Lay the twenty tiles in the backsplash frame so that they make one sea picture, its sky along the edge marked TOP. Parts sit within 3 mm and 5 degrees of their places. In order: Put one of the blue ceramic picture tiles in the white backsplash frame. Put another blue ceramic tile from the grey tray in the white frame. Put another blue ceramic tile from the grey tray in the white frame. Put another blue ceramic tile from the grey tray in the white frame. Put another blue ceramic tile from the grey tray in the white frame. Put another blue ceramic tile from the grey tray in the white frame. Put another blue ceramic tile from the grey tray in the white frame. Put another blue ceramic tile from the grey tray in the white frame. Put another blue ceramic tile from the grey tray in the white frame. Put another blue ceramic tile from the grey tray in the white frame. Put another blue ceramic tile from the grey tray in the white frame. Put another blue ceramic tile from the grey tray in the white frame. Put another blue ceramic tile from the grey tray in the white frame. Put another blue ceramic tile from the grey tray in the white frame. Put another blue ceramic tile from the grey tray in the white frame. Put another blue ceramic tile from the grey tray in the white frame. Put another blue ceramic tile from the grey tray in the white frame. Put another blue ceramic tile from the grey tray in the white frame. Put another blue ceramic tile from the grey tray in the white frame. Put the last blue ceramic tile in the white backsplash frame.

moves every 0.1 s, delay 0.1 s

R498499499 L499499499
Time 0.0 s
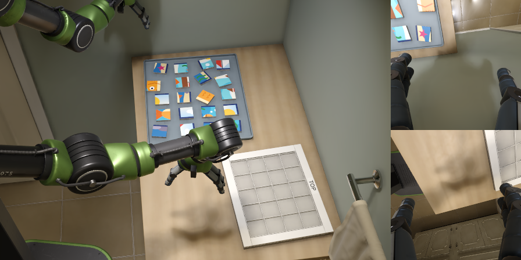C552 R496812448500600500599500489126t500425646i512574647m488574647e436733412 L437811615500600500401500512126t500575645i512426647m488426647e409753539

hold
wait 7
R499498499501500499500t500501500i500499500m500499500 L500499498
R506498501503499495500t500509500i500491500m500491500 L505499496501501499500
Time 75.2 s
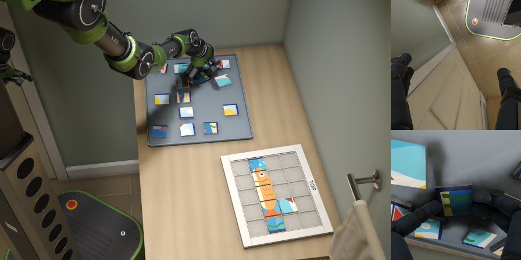C552 R504860593500600501417501444037t500473630i512528631m488528631e452761518 L345835553510598518454521414126t500575645i512426647m488426647e309752485

Ri500502499m500502499
Rt500506498i500494498m500494498
Rt500507498
Rt500505499
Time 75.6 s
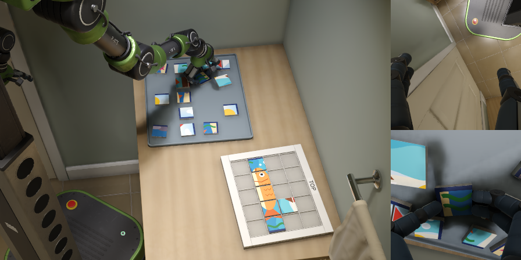C552 R504861593500600501417501444039t500472629i512529631m488528630e453761518 L345835553510598518454521414126t500575645i512426647m488426647e309752485

Ri500495499m500495499
hold
Rt500506498i500495499m500495499
hold
R500499499
R500495499500501500500
R500489497500502500500
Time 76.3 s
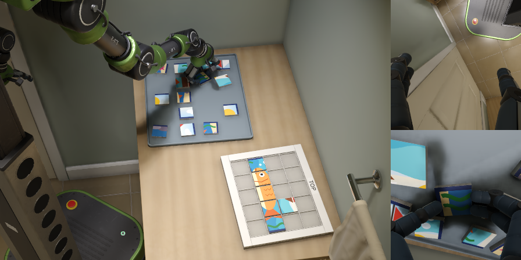C552 R504860593500600501417500444038t500472629i512527631m488527631e452761518 L345835553510598518454521414126t500575645i512426647m488426647e309752485

R502481491500509499500
R505475481501519498500
R510473464501535498500
R514473449502551497500
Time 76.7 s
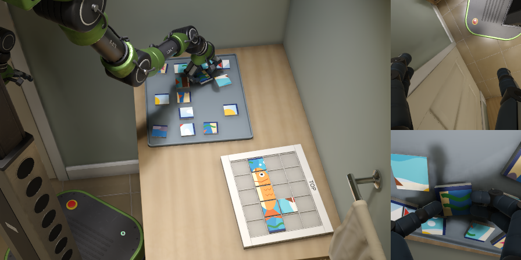C552 R504856591501600501413501450037t500472629i512527631m488527631e450763514 L345835553510598518454521414126t500575645i512426647m488426647e309752485

R518478436503564497500
R521484429503572497500
R523490425504576496500
R524495423505577496500
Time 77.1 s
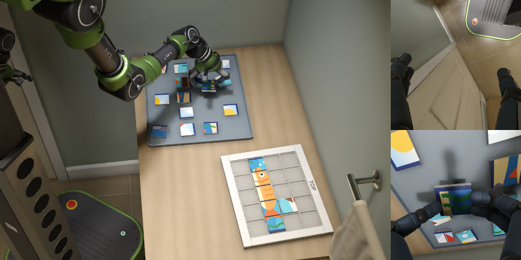C552 R510849571504600502402504518037t500472629i512527631m488527631e446767505 L345835553510598518454521414126t500575645i512426647m488426647e309752485

R523498422505578497500
R523499422506578498500
R523499422507578499500
R523499421508578499500
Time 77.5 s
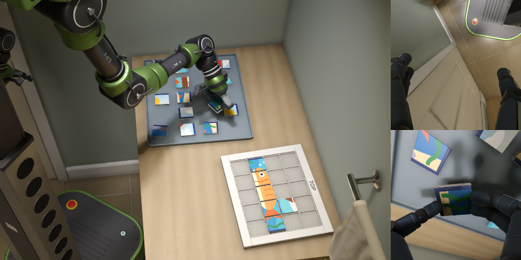C552 R517848548509599504447502585037t500472629i512527631m488527631e447768499 L345835553510598518454521414126t500575645i512426647m488426647e309752485

R522499421508578500500
R522500421508578501500
R522500422508578503500
R522502423508577504500
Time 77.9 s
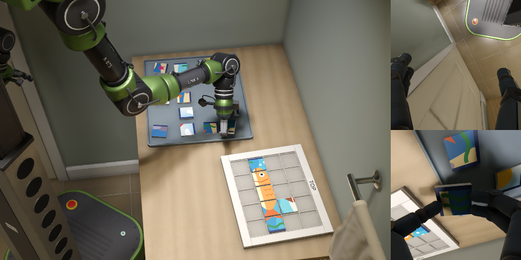C552 R524848524513599504527492596037t500472629i512527631m488527631e451769494 L345835553510598518454521414126t500575645i512426647m488426647e309752485

R521505425507575506500
R519509430505570507500
R515512442503558508500
R510513457500544509500
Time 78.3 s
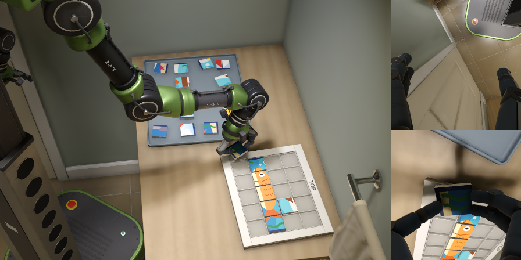C552 R531850501510599503588490547037t500472629i512527631m488527631e460767488 L345835553510598519454521414126t500575645i512426647m488426647e309752485

R505511473499527509500
R503507486498515508500
hold
hold
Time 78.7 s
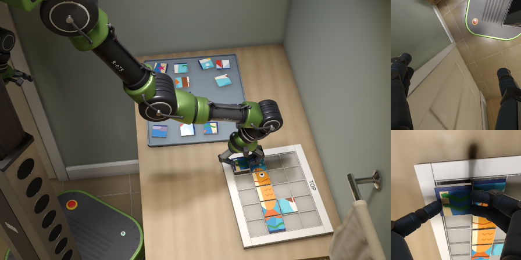C552 R533854492501600500598499518037t500472629i512527631m488527631e471763485 L345835553510598519454521414126t500575645i512426647m488426647e309752485

hold
hold
hold
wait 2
R498499501t500507498m500494498
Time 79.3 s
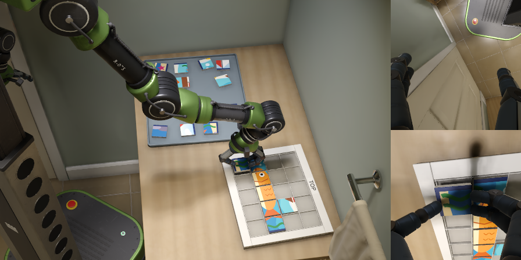C552 R533854492500600500599500517037t500472629i512527631m488527631e473762485 L345835553510598519454521414126t500575645i512426647m488426647e309752485

hold
hold
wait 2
R500502500500499500500
R500505501
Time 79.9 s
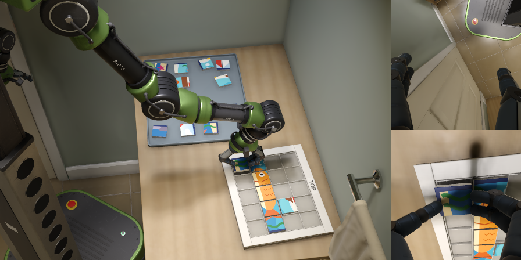C552 R533854492500600500599500517037t500473629i512527631m488527631e473762485 L345835553510598519454521414126t500575645i512426647m488426647e309752485

R500507501
R500508500
R500507500
R500505500t500505498i500496499m500495499
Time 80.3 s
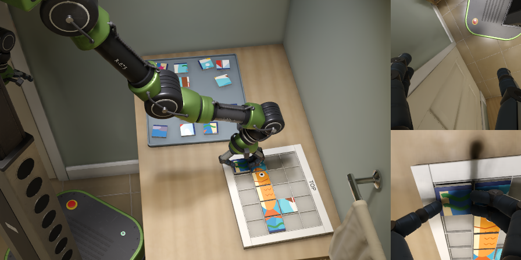C552 R533857492499600500598501517037t500473629i512527631m488527631e475761485 L345835553510598519454521414126t500575645i512426647m488426647e309752485

Rt500502500i500499500m500498500
Rt500499500i500501500m500501500
Rt500498500i500502500m500503500
Rt500497500i500503500
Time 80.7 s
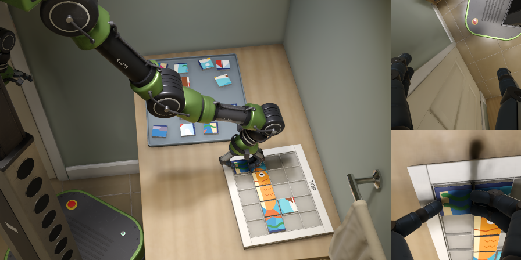C552 R533858492499600500598501517038t500472630i512528631m488527631e476760485 L345835553510598519454521414126t500575645i512426647m488426647e309752485

Rt500497500
hold
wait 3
R499495500500500498500i500499500
R497490502501501495500t500496502i500503501m500503501
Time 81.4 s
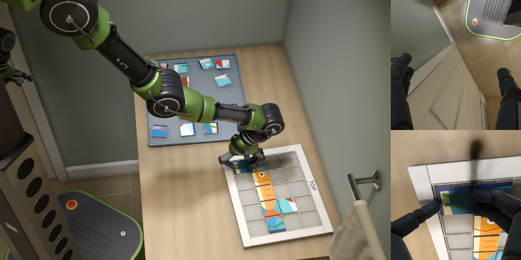C552 R533858492500600500598500517044t500469629i512530631m488530631e476760485 L345835553510598519454521414126t500575645i512426647m488426647e309752485

R493483509501504492500
R487479519502509490500i500503501m500503501
R477477535503517489500
R467478550504524490500
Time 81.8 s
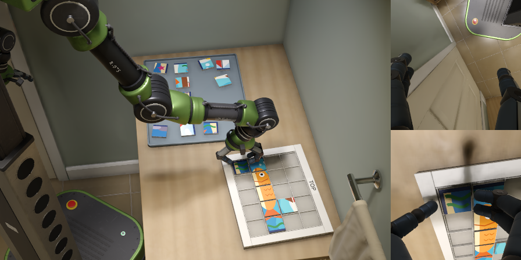C552 R531853496508600501599492512050t500465631i512533632m488533632e467764485 L345835553510598519454521414126t500575645i512426647m488426647e309752485

R459484563506530492500
R455489570507533495500
R453495574507535497500
R452498576507536500500
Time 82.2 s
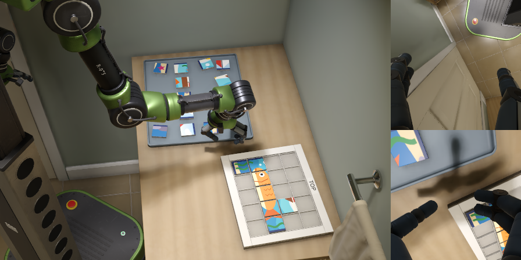C552 R520848515517598502597483481050t500465631i512533632m488533632e450770485 L345835553510598519454521414126t500575645i512426647m488426647e309752485

R451499577507536502500
R451500577508536503500
R451499577507536504500
R450500577507536505500
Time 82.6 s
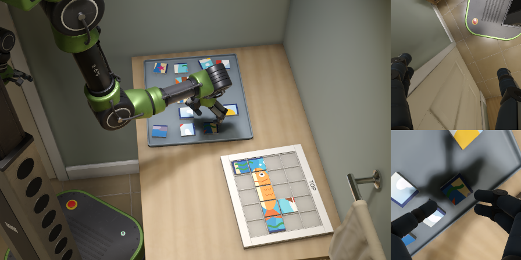C552 R506848538517599501582486445050t500465631i512533632m488533632e440771485 L345835553510598519454521414126t500575645i512426647m488426647e309752485

R451500577506536506500
R451500577506537506500
R452500577505537507500
R452500577505537507500
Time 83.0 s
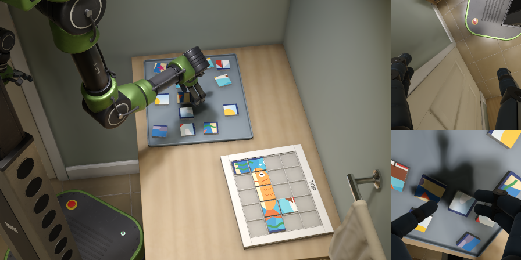C552 R491848562512599500556493417050t500465631i512533632m488533632e437772486 L345835553510598519454521414126t500575645i512426647m488426647e309752485

R452501578504536506500
R452503578504536506500
R453508576503535505500
R456512571503533505500
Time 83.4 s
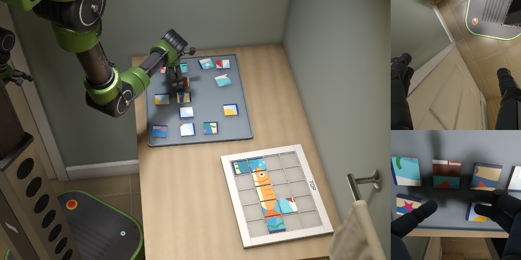C552 R477849586506600499520498402050t500465631i512533632m488533632e438771493 L345835553510598519454521414126t500575645i512426647m488426647e309752485

R463515559502527504500
R472515544502520504500
R482511527501512503500
R491508514501507502500
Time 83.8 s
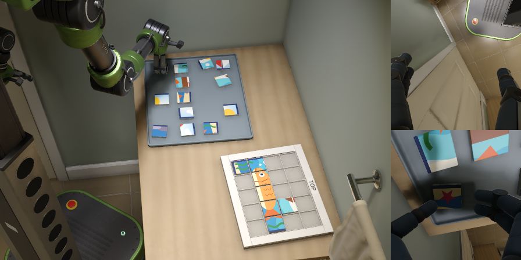C552 R466853604501600499492500400050t500465631i512533632m488533632e440767508 L345835553510598518454521414126t500575645i512426647m488426647e309752485

hold
hold
hold
hold
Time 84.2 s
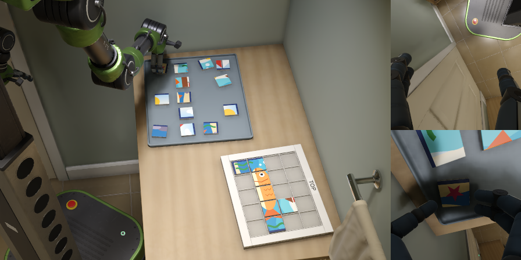C552 R464855606500600500488500401050t500465631i512533632m488533632e440765512 L345835553510598518454521414126t500575645i512426647m488426647e309752485

hold
hold
R500499498
hold
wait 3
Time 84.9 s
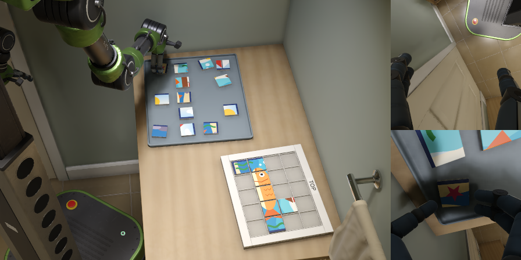C552 R464855606500600500488500401050t500465631i512533632m488533632e440766512 L345835553510598518454521414126t500575645i512426647m488426647e309752485

R501505499
R502511499
R502514499
R501514498
R500511499
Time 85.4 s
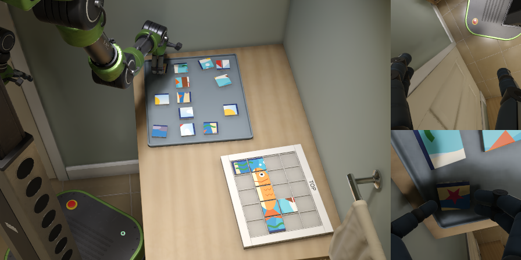C552 R465857606500600500488500401050t500465631i512533632m488533632e441765513 L345835553510598518454521414126t500575645i512426647m488426647e309752485

R500507499
R499504499
R499502499
hold
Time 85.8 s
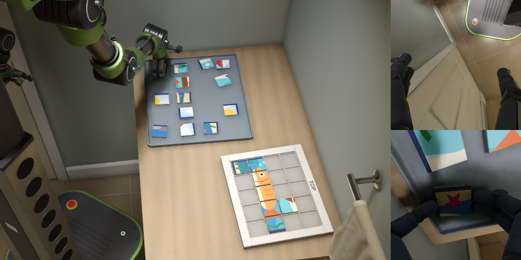C552 R465860606500600500488500401050t500465631i512533632m488533632e441764515 L345835553510598518454521414126t500575645i512426647m488426647e309752485

Rt500504498i500496498m500496498
Rt500512498i500488498m500488498
hold
Rt500499500i500502500m500502500
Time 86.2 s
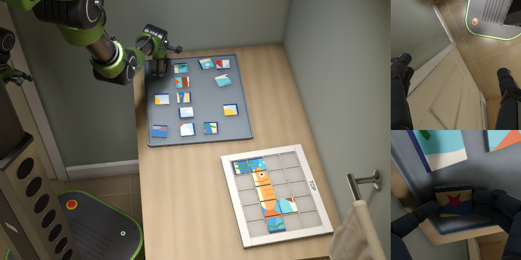C552 R465861606500600500488500401043t500469630i512529631m488529631e441764515 L345835553510598518454521414126t500575645i512426647m488426647e309752485

Rt500498499i500502499m500502499
R500501499t500499499m500502499
Rt500507497i500493498m500493498
hold
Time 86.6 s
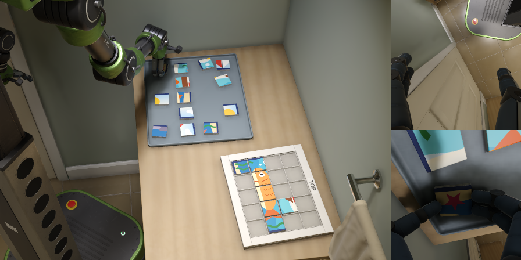C552 R465861606500600500488500401040t500471629i512529631m488529631e441764515 L345835553510598518454521414126t500575645i512426647m488426647e309752485

hold
R500495498500499499500
R501489497500498499500t500507498
R505481489501492498500
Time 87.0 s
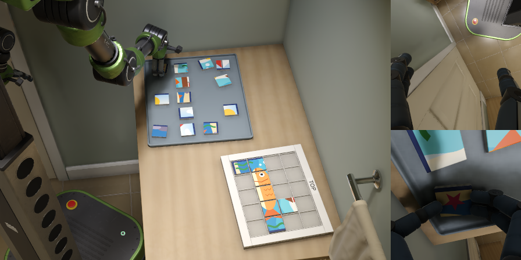C552 R465860606500600500488500401038t500472629i512527631m488527631e441764515 L345835553510598518454521414126t500575645i512426647m488426647e309752485

R511475479501484497500
R520473461501471495500
R529473446501460494500
R536478433501449493500
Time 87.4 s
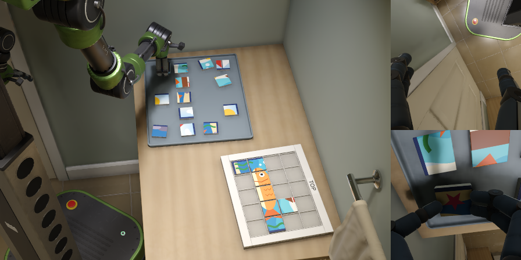C552 R469853598504600501507500400037t500472629i512527631m488527631e440768506 L345835553510598518454521414126t500575645i512426647m488426647e309752485

R542483424501441492500
R545489420500435490500
R546494417498433489500
R546497416496432489500
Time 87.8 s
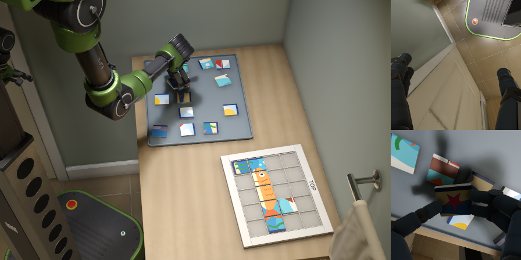C552 R482848575512599505563497422037t500472629i512527631m488527631e439771492 L345835553510598518454521414126t500575645i512426647m488426647e309752485

R546498415494433489500
R546499413491433489500
R547499413489434489500
R547500412487434490500
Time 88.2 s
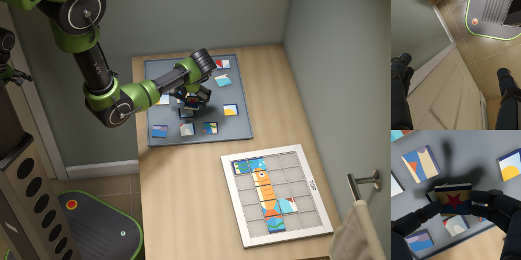C552 R497848549519598512597483484037t500472629i512527631m488527631e439771486 L345835553510598518454521414126t500575645i512426647m488426647e309752485

R547499412486434492500
R547499412484434494500
R548499413483435496500
R548500412482435499500
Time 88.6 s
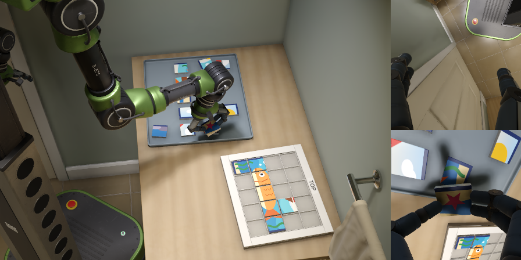C552 R511848523519597514582476552037t500472629i512527631m488527631e440771485 L345835553510598519454521414126t500575645i512426647m488426647e309752485

R548501412482434501500
R547504414483435503500
R545507418484438504500
R538511430487447505500
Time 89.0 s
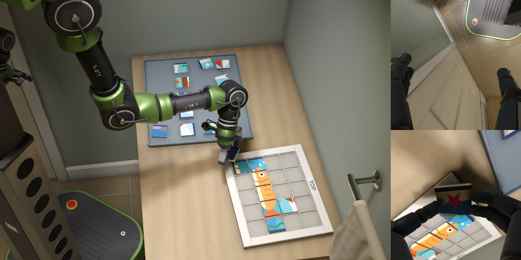C552 R526849497511599509529488595037t500472629i512527631m488527631e444771484 L345835553510598519454521414126t500575645i512426647m488426647e309752485

R529513445489459506500
R520511464492473505500
R512508480494484503500
hold
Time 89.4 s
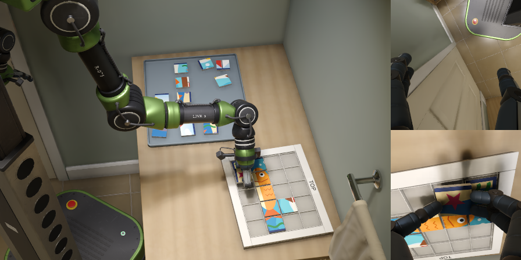C552 R534852480501600502487498599037t500472629i512527631m488527631e449770483 L345835553510598519454521414126t500575645i512426647m488426647e309752485

hold
hold
R500500500499500500500
hold
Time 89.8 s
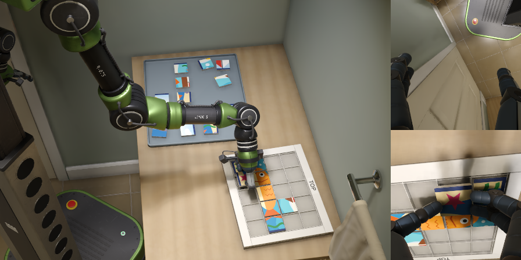C552 R535853479501600500483500598037t500472629i512527631m488527631e451770483 L345835553510598519454521414126t500575645i512426647m488426647e309752485

hold
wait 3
R499499500
R498499501
hold
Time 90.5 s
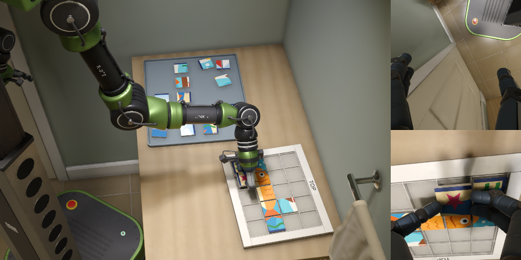C552 R535853479500600500483501599037t500472629i512527631m488527631e452770483 L345835553510598519454521414126t500575645i512426647m488426647e309752485

hold
R499499500
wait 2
R499503500
R498507500
R498510500
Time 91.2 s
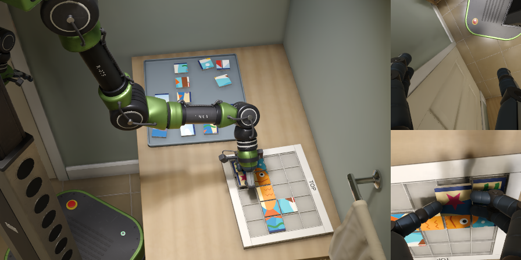C552 R535854479500600500483501599037t500472629i512527631m488527631e451770483 L345835553510598519454521414126t500575645i512426647m488426647e309752485

R499510500
R499508500
R499506500t500505498i500496499m500496499
Rt500502500i500499500m500499500
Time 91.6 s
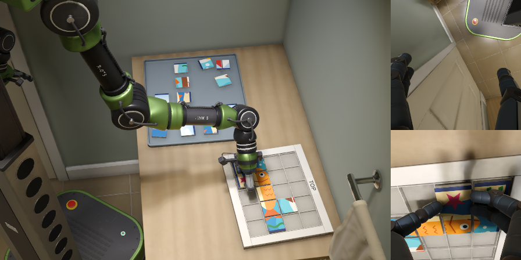C552 R535857479500600500483501598037t500472629i512527631m488527631e452769483 L345835553510598519454521414126t500575645i512426647m488426647e309752485

Rt500499500i500501500m500501500
Rt500497500i500502500m500502500
Ri500503500m500503500
hold
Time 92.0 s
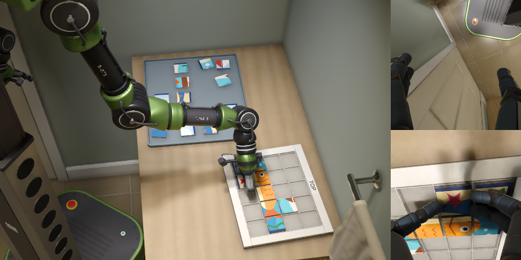C552 R534858479500600500483501599038t500472629i512527631m488528631e453769483 L345835553510598519454521414126t500575645i512426647m488426647e309752485

hold
Rt500499500
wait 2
R499495500
R498490502t500496502i500503502m500503502
R495483509500501500500
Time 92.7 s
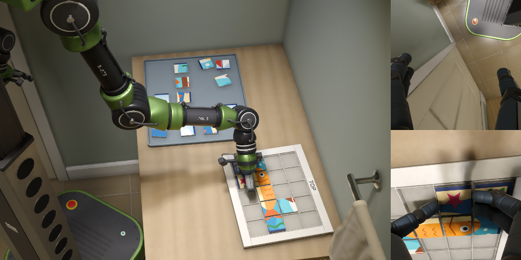C552 R534857479500600500483501598044t500469629i512530631m488530631e453769483 L345835553510598519454521414126t500575645i512426647m488426647e309752485

R489479519t500497502
R480477535500502500500
R472479550500502500500i500501500m500501500
R466484564500503500500
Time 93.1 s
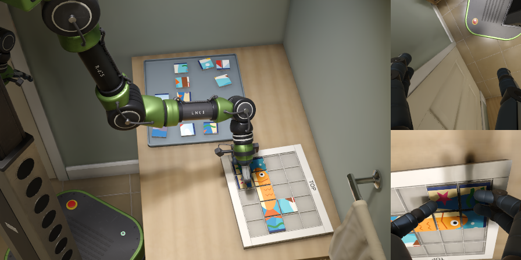C552 R531851486501600499484501599050t500465631i512533633m488533633e449770483 L345835553510598519454521414126t500575645i512426647m488426647e309752485

R461490571
R459495575501503501500
R458498577501503501500
R457499577501504501500
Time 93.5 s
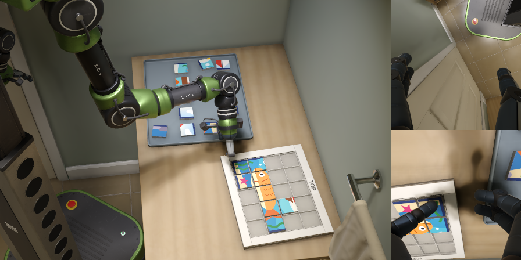C552 R520848507501600499487501599051t500465632i512533633m488533633e444771486 L345835553510598519454521414126t500575645i512426647m488426647e309752485

R457500578
R457500577501503501500
R458500578501503501500
R457501577501504501500
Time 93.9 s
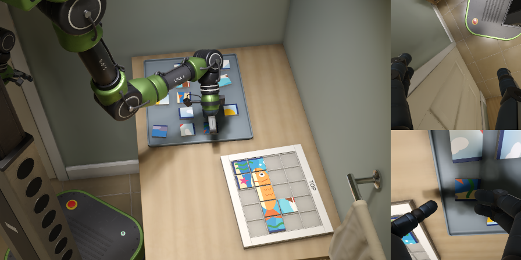C552 R507848532501600499490501600051t500465632i512533633m488533633e444770491 L345835553510598519454521414126t500575645i512426647m488426647e309752485

R458502578
R459507575501503501500
R462511570501503500500
R468515557501503500500
